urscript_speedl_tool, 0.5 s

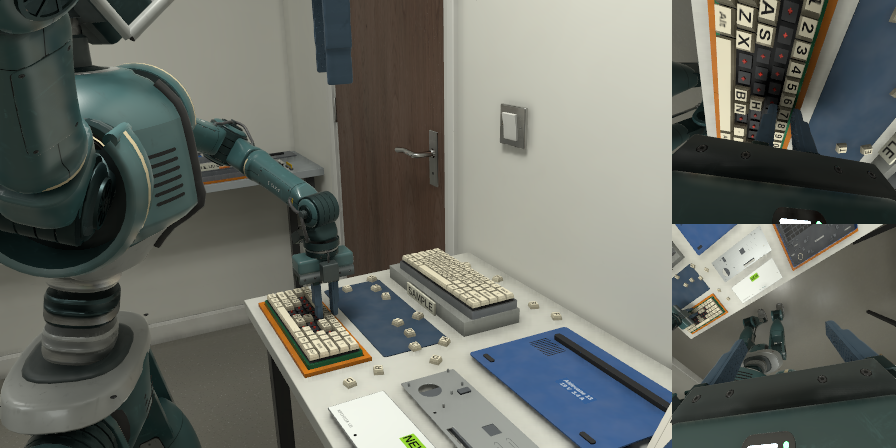R -6 48 601, 0 100 0, 10 0 -99, 110. L -53 562 1138, 0 100 0, 93 0 36, 20. Base. Camera 599, -2 32 95, 100 6 0

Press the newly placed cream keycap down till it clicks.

speedl(in_tool([0.000, 0.000, 0.000, 0.00, 0.00, 0.00]), a=5) # right
rq_move(0) # right
speedl(in_tool([0.000, 0.001, -0.018, 0.00, 0.00, 0.00]), a=5) # left
rq_move(207) # left
set_base([0.000, 0.000, 0.000])
